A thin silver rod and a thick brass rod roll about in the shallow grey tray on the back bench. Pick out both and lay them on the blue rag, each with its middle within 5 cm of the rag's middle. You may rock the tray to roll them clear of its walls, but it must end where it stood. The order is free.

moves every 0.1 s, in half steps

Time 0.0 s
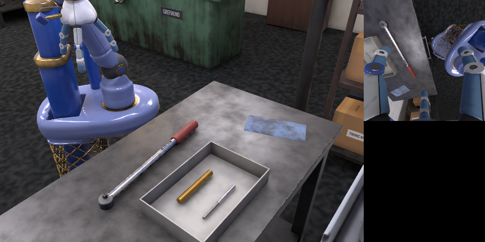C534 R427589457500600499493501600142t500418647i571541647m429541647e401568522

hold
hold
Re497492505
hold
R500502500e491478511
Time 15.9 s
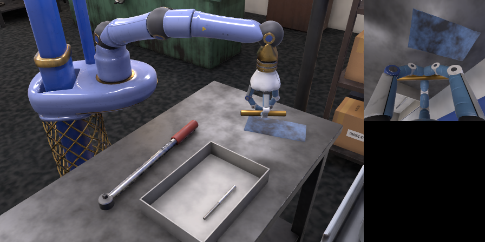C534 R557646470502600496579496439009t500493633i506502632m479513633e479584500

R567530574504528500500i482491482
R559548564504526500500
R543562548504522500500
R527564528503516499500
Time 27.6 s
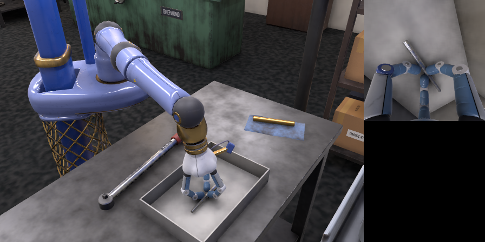C534 R507667400518597486485489402012t500484632i512506632m488507632e450601477

hold
hold
hold
R502490501
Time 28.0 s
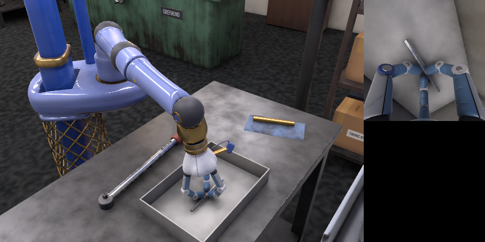C534 R507667401518597486485489402011t500485631i512505633m488505631e450600477

R502478501
R503460502
R506448509500502500500
R518434520502508501500
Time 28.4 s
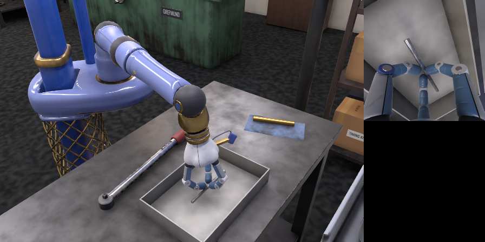C534 R508658402518597486483489402011t500485632i511505633m488505632e450597477

R528426534504518500500
R545436553504526500500
R559452569506532501500
R565472578507536500500
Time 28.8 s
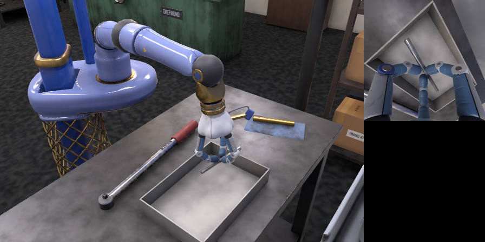C534 R516647412515598486467492406011t500485632i511505633m488505632e452586481

R567490579509538501500e522480521
R563496577509536501500e528494515
R564498575507536500500e533496515
R563500574507536500500e539494524
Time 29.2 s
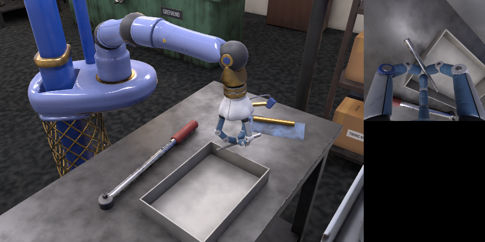C534 R530646429511599488443496418011t500485632i511505633m488505632e458582485

R561500573507536500500e547496527
R562498571507538500500e548500529
R560498570507538500500e548512525
R560500570507536500500e550518526
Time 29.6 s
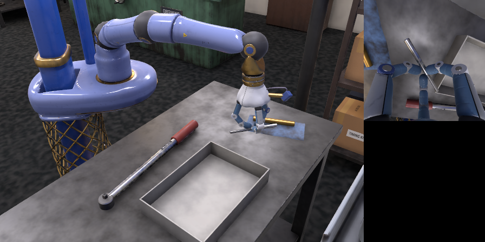C534 R545646446507599491420501440011t500485632i511505633m488505632e468583491

R561502573507536500500
R564504575507536500500
R566510576506536501500
R563528574506536501500
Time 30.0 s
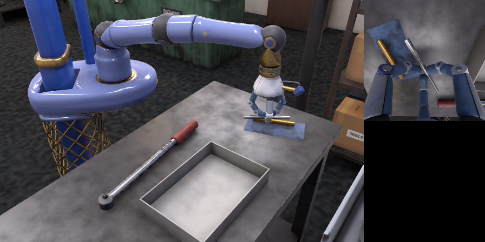C534 R558647462505600495407503464011t500485632i511505633m488505632e481588500

R557546568507534500500
R542560550506530499500
R528566531503524499500
R515556514503514499500
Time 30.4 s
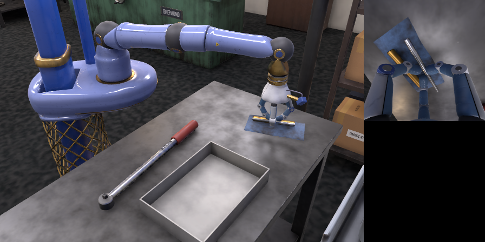C534 R566660472504600498401504484011t500485631i511505633m488505632e489598508

R507544507
R502532504500500500500
R500522500
R500512500
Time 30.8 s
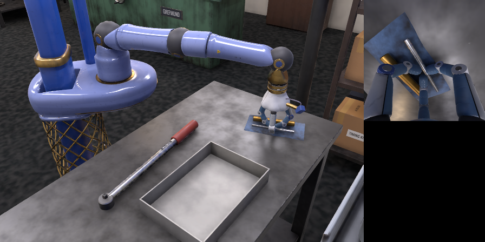C534 R567667473504600498401503484011t500485632i511505633m488505631e490602508

hold
hold
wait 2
Rt500501499i496498497m503500498
R500498500t500499500i499500500m501500500
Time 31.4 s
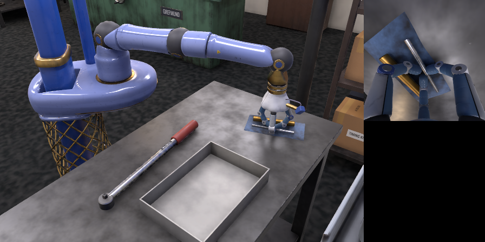C534 R567667473504600498401504484011t500485632i511505633m488505631e490602508

R500496500i501501500m499501500
Rt500498500i502501500m498501500
R500496500t500498500i502501500m497502500
R500496500t500495500i506504500m495503500
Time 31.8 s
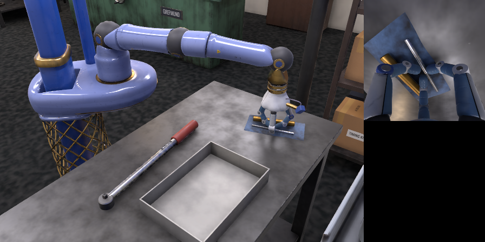C534 R567666473504600498401504484014t500483632i513506633m486506632e490602508

R500494500t500490501i510507500m491506501
R500490500t500486502i514509500m488509501
R500480500t500486506i515510506m485510507
R499468502t500488508i512508508m487509508
